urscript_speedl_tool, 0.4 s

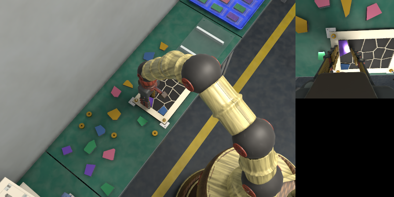R -35 1482 615, 0 100 -1, 61 1 79, 47. Base. Camera 1520, -3 92 39, 100 3 0

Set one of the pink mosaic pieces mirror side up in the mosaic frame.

speedl(in_tool([0.001, -0.001, -0.010, 0.00, 0.00, 0.00]), a=5)
rq_move(151)
set_base([0.000, 0.000, 0.000])
